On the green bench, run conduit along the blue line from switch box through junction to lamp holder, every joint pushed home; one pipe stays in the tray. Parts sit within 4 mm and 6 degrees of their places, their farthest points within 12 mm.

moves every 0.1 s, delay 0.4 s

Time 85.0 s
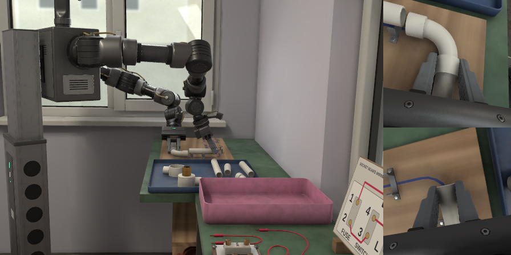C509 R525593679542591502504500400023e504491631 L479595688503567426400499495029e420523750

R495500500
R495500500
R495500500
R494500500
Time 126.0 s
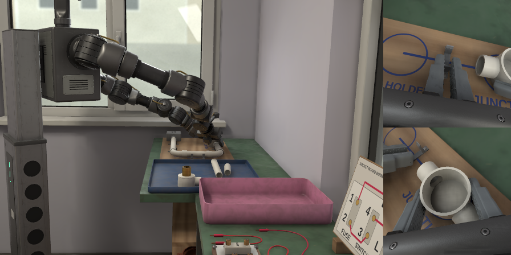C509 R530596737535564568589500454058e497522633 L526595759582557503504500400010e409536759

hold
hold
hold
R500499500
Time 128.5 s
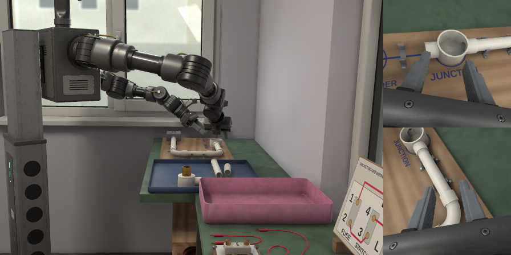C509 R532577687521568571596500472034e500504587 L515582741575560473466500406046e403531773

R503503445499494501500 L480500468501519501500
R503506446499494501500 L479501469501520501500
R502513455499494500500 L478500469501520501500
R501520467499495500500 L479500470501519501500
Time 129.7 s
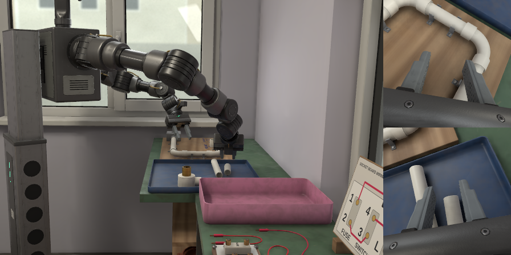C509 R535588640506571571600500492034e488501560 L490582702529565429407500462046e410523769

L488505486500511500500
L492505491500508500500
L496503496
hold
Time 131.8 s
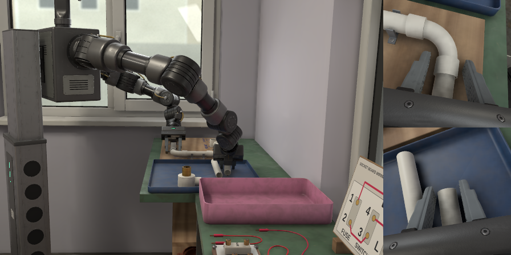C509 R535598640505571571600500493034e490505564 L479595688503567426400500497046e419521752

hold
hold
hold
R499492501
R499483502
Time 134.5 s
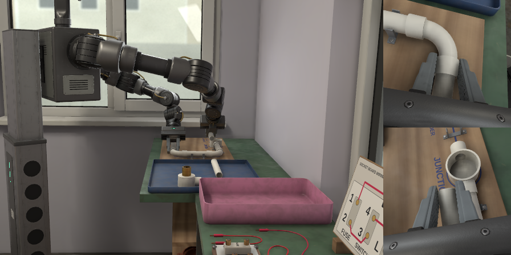C509 R521582726497571571600501503023e503507623 L479595688503567426400500497029e419521752

hold
hold
R500500499 L500500500
R500500497 L499500498 B501500502
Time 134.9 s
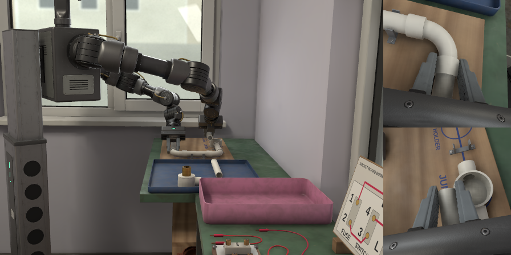C509 R520584735497571571600501504023e501509632 L479595688503567426400500497029e419521752

R498500495 L497500496 B504500504
R496500492500501500500 L495500493500501500500 B506500507
R495500490 L493500491 B509500510
R494500486500502500500 L491500490500501501500 B511500513
R494500484 L490500489500501501500 B512500515
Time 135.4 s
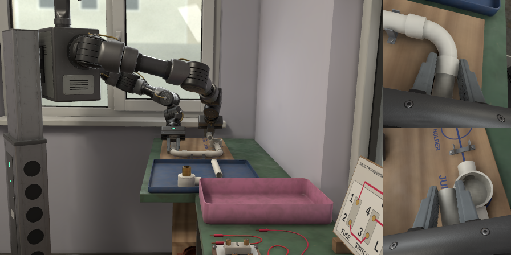C509 R520584735497571571600501504023e501509632 L479595688503567426400500497029e419521752

R494500480499502500500e504495478 L490500487501501500500 B513500516
R494500477499502500500 L490500483501502500500 B515500517
R495500474500503500500 L491500481500502500500 B516500518
R495500473500503500500 L491500481500502500500 B515500518
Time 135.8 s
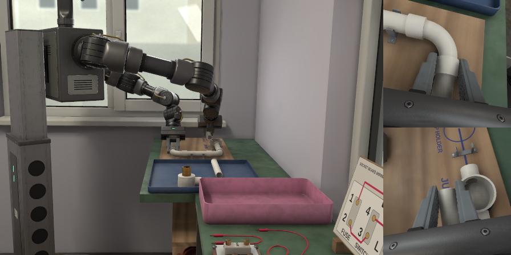C509 R519584737496570571600500505023e506509633 L478595688503567426400500496029e419523755

R496500473500503500500 L492500481501502500500 B514500517
R497500473500503500500 L492500482501502500500 B514500516
R498500475500503500500 L493500483501502500500 B512500514
R499500477500503500500 L495500485500502500500e501505492 B510500512
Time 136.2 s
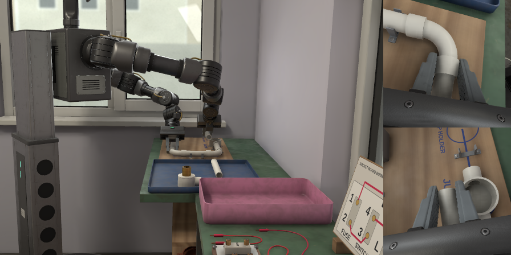C509 R518584739495571570600500507023e514508634 L478595690504567426400500495029e420524760

R499501480500503501500 L496500487500502500500e501504491 B508500510
R501501483500503500500 L497500488 B506500507
R502500487500502500500 L499500491501501500500 B504500503
R503499490500502500500 L501500492501501500500
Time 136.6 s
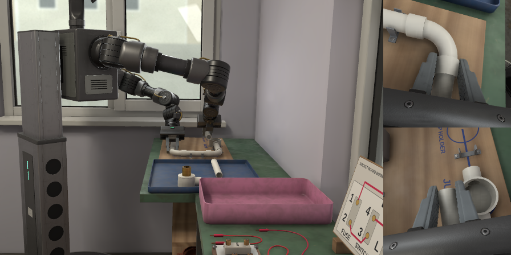C509 R518583739495571571600500507023e521508633 L478595690504567426400500495029e420525763

R504499492 L502500492500501500500
R503500494 L502500492500501500500
hold
R500500498 L500500494
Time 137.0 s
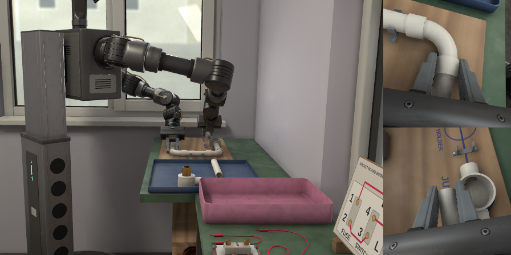C509 R519584738496571571600500506023e524507632 L478595690504567426400500495029e421526764

R500500499
L499500496
hold
hold
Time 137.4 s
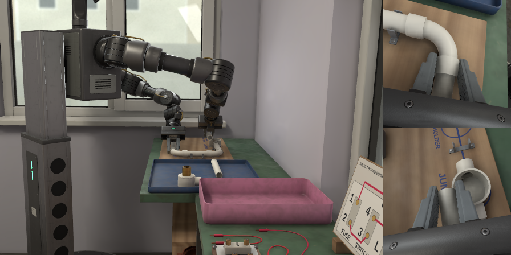C509 R520584735497571571600500504023e524507630 L479595688504567426400500495029e422526762

R502500504 L500500499500500500500
R503500509 L500501499
R505499514
R506499518500501500500
R509500523 L500501499
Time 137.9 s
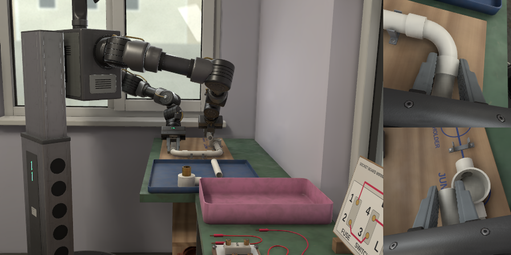C509 R520584735497571571600500504023e524507629 L479595688504567426400500495029e422526762

R509500527500501500500
R511500531
R512500534500502500500
R511499539
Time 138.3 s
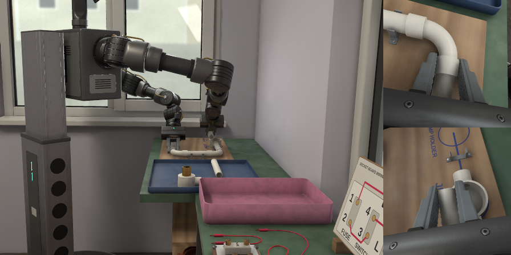C509 R522584741497571571600500503023e524508634 L479595688504567426400500495029e422526762

R508499542500502499500
R504500541
R501503537
R500509527
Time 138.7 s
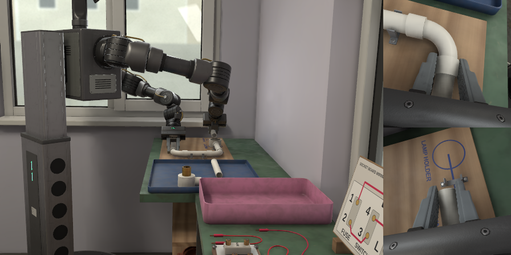C509 R527584757498571571600501502023e522509651 L479595688504567426400500495029e422526762

R500517517
R500520508
R501519503
R500516500
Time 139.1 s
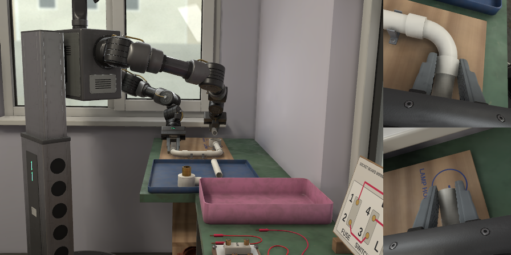C509 R528584771500571571600500501023e518510663 L479595688504567426400500495029e422526762

R500512499
R500507499
R500504498
R500502496
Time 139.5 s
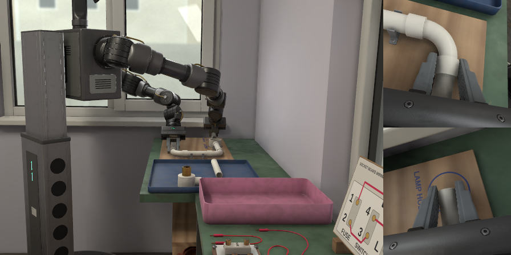C509 R528592774500571571600500501023e514515670 L479595688504567426400500495029e422526762

R500501495
R500500495
R500499497
R499500498500499500500
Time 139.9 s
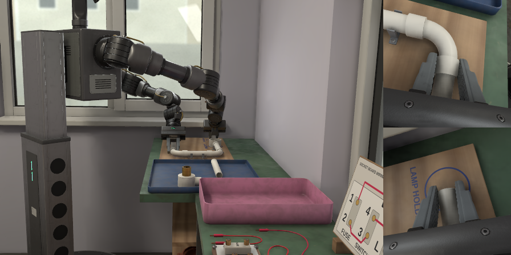C509 R528595774500571571600500501023e513517670 L479595688504567426400500495029e422526762

R499500498500498501500
R499500498500498501500
R500500498500498500500
R500500496
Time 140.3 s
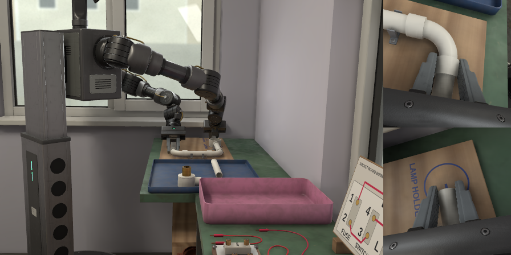C509 R528595772500570571600500501023e514517668 L479595688504567426400500495029e422526762

R500500493
R501500491 L500502501
R501501490499500500500 L501502502500499500500
R501502490 L501503505500498500500
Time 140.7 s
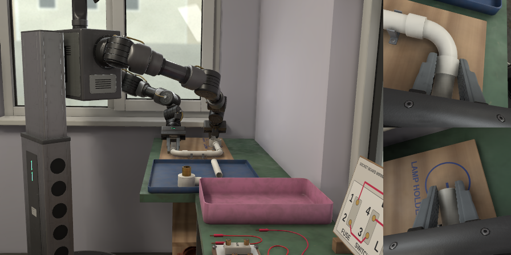C509 R527595772497570571600500504023e514517668 L479595688504567426400500495029e422526762

R501502490 L502504507500497500500
R501503489 L503505510501496500500
R501504489498500500500 L504506512501496500500
R502505488 L505507513502495500500
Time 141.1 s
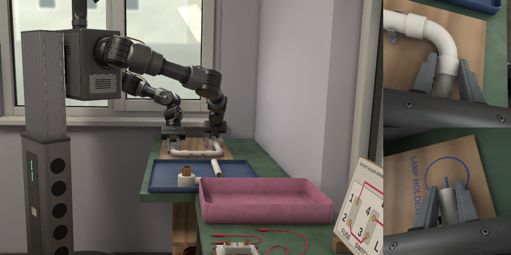C509 R527595769497570571600500504023e515517666 L479595688503567426400500495029e422526762

R502506486 L505508516502495500500
R502506485 L506509518503495500500
R502507484 L506510519504494500500
hold
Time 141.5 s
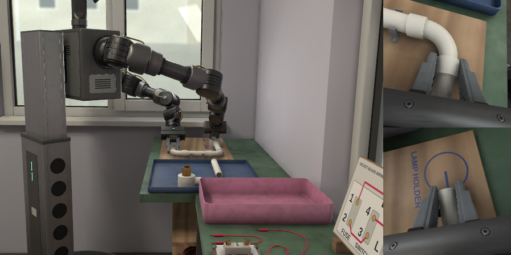C509 R527595767497570571600499504023e516517663 L479595689505566425400500494029e421527763

hold
R499507486496500501500
L506507515
hold
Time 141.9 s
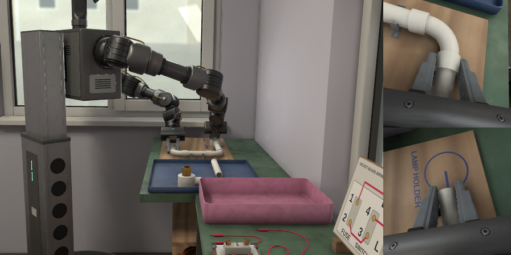C509 R528595766498570572600499504023e517517662 L479596690506565424400500492030e420528764

R500506488 L505506513504497500500
R500504491497500501500 L503504510504499500500
R500502494 L502502506504501500500
R501501497498501501500 L500500503504503500500
R501500499 L499499500503502500500
R501499500 L499498499501501500500
R500499501499500500500
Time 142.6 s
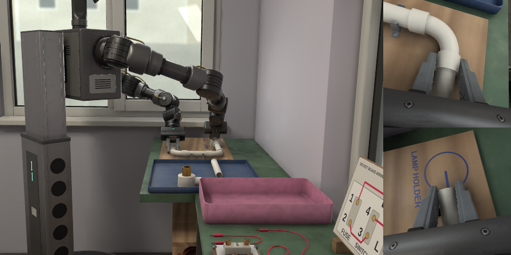C509 R528595766498570572600499504023e516517662 L479596690505565424400500493030e420528764

R500499501
R500499501500500500512
hold
R499499501
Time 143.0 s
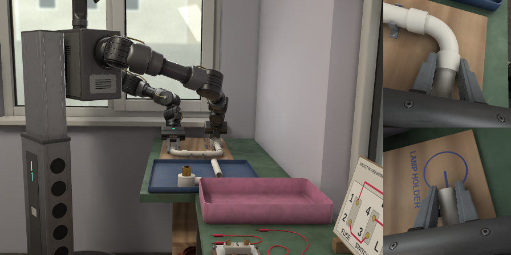C509 R528595767498571571600500503023e516517663 L479596690503567426400500495029e421526763

hold
hold
hold
R500492499
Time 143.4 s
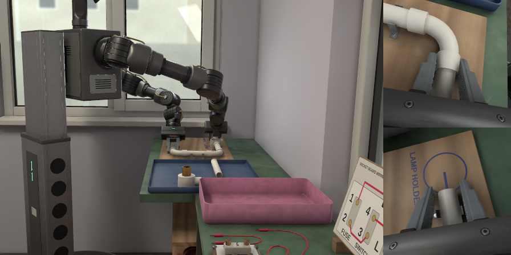C509 R529595767498571571600500503035e516517663 L478595690503567426400500495029e421526763

R500483498
R500471492
R500466484500499500500
R500467469e515474465
R500475455500499500511
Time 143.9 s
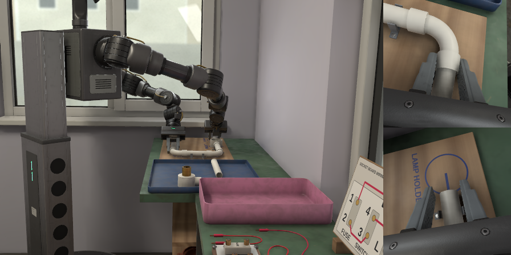C509 R528593767498571571600500503035e517516663 L478595690503567426400500495029e421526763

R500487445500498500500
R500495442
R499500441
R498500441500498501500
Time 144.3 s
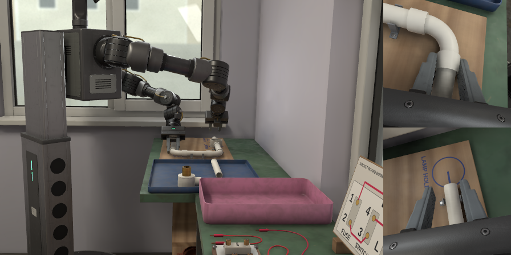C509 R529580758498571571600500504035e522508654 L478595690503567426400500495029e421526763

R497501440
R496500440
R494501440500499500500
R493500441500498500500
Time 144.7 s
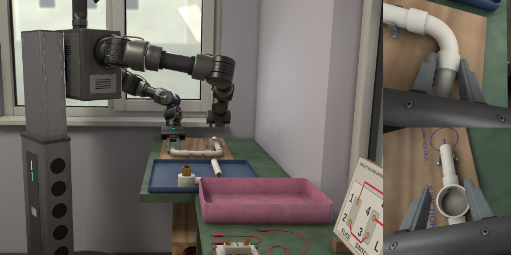C509 R529578734497571571600500505046e525503631 L479595690503567426400500495029e421526763

R492500442
R491500442
R490500443500498500500
R489500443
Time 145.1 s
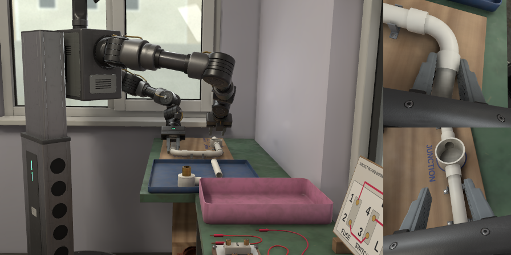C509 R527578710495571571600500507046e522501608 L479595690503567426400500495029e421526763

R487500442
R486500443500499501500
R485500443500498500500
R484500444500498500500
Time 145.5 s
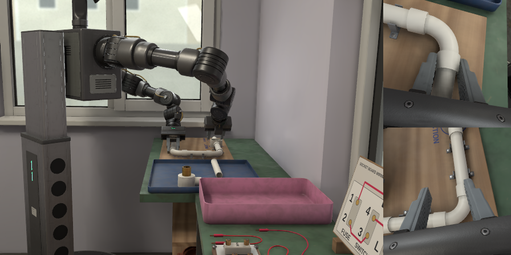C509 R524578683494571571600500509046e511497582 L479595690503567426400500495029e421526763

R482500443e466486467
R482500443e463487469
R482500444500499500500
R481501444500498500500
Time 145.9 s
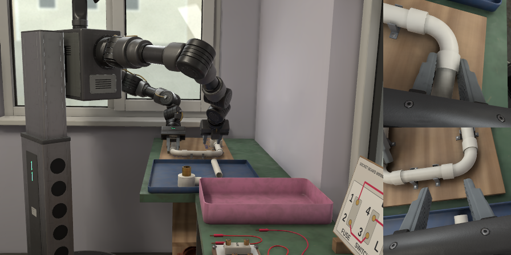C509 R519578662493570571599500511046e501492569 L479595690503567426400500495029e421526763

R481501444
R481500444e467486483
R481500445500498500500
R481500444
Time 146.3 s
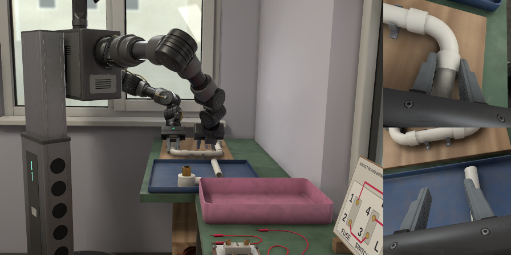C509 R512578639492570571599500512046e486486556 L479595690503567426400500495029e421526763

R481500444
R482500445499499501500
R484500451e486490496
R485501457500499500500e489494497 L500500499
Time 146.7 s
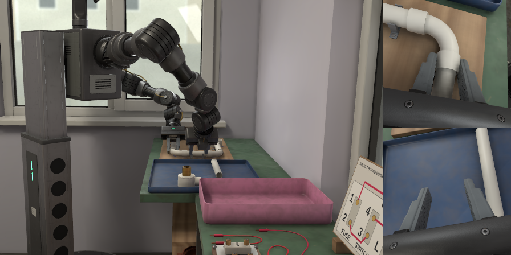C509 R504578615490570570599499514046e473480548 L478595690503567426400500495029e421526763

R489500468e492496498
R492500477500499500500e498497500
R496500488e499499500
hold
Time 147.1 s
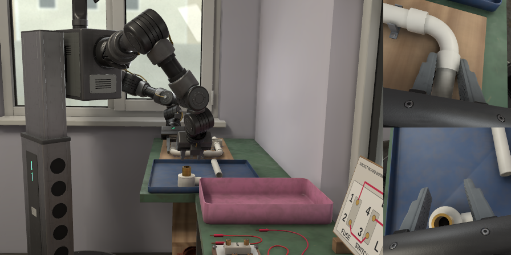C509 R497578592489571570599500516046e464473545 L479595690503567426400500495029e421526763

hold
hold
hold
R500504501
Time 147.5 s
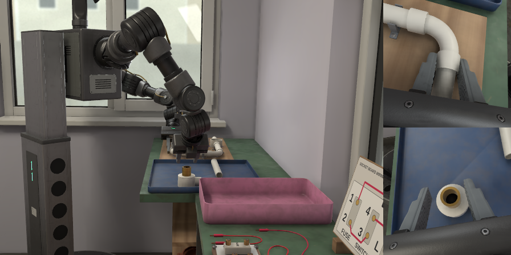C509 R495578585488570570599500516046e463472545 L479596690503567426400500495029e421526763

R500508501
R500512501
R500515500
R500516500
R500515500
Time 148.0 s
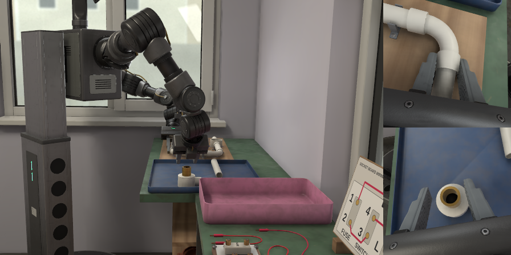C509 R495579586488570570599500516046e463473545 L479595690503567426400500495029e421526763

R500512500
R500509500
hold
hold
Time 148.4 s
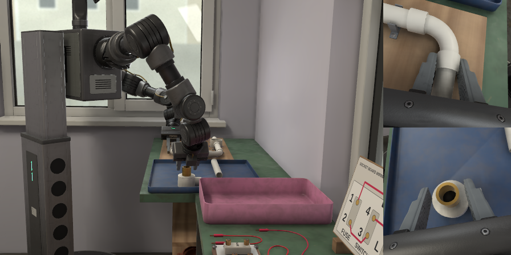C509 R495585586488570570599500517046e466477546 L479595690503567426400500496029e421526763

hold
R500500500500500500460
R500500500500500500460
R500500500500500500460
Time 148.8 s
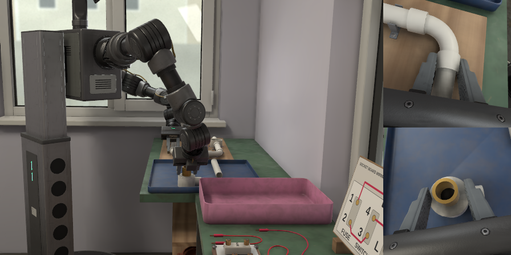C509 R495588586488570570599500516046e468480546 L479595690503567426400500495029e421526763

R499500500500500500462
hold
hold
R500500500
hold
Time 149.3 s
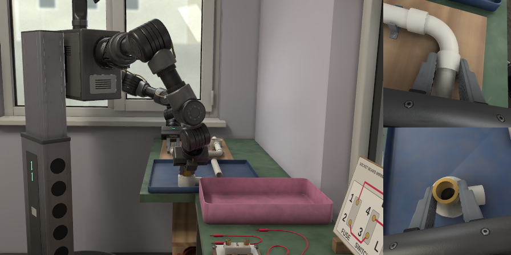C509 R495588586488571570599500516030e468480546 L479595690503567426400500496029e421526763

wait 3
R500492500
R502484502
R507475508500503500500
R513472517500508500500e482487495
R524477528500513500500e482496494
R533487538500516500500e491509496
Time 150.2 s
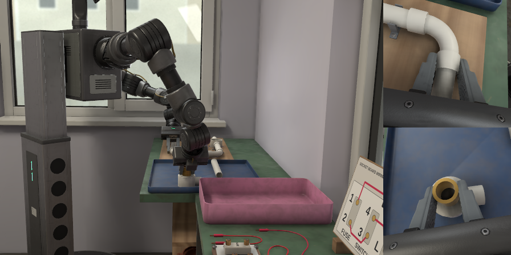C509 R495587586488571570599500516030e467479546 L479596690503567426400500496029e421526763

R539495543500518500500e501517499
R540498544501518500500e506520500
R541499545501519500500e512520502
R540500545500519499500e518519505
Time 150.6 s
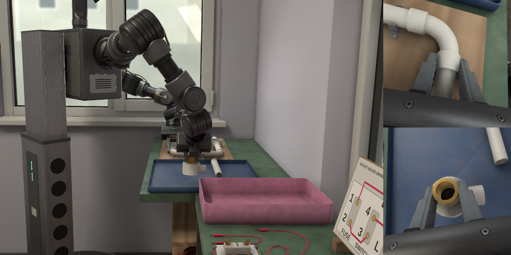C509 R500577593495571570600500506030e462474544 L479595690503567426400500496029e422525763

R540501544500519499500e524518508
R539501544500519500500e530517513
R539504543500518500500e537515518
R537508541500518500500e542512523
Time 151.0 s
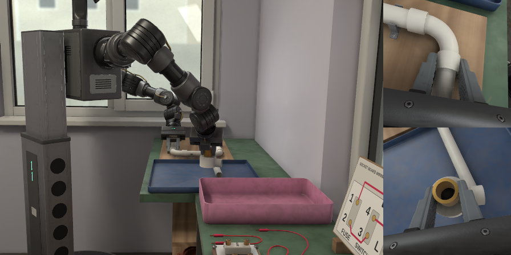C509 R516576611513571570598501481030e464482545 L479596690503567426400500496029e421526763

R531515534500516500500
R524520526499513500500
R514522515499508499500
R506520507e523503518
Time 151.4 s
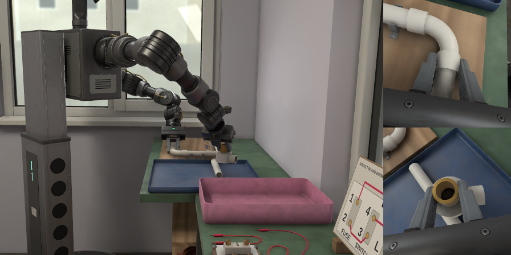C509 R533577629531571564590501456030e476489550 L479595690503567426400500496029e421526763

R500513501500501500500e514501511
R499507500500500500512
hold
hold
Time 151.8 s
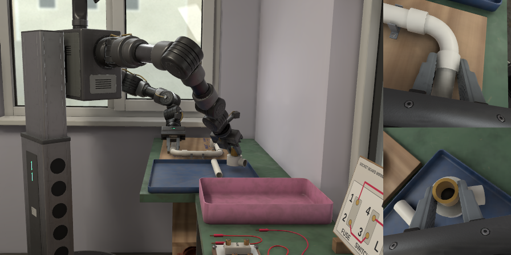C509 R543585641542571556580500440030e494492562 L479596690503567426400500496029e421526763

hold
hold
R500500500
hold
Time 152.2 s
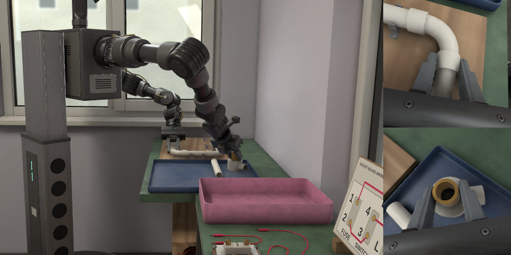C509 R543588641543571556580500440040e496492564 L479596690503567426400500496029e421526763

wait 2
R499500500500497500531
R499499500501494500500
R499499500501491500500
R499499500501488499500
R499498500501484499500
R499498500501481499500
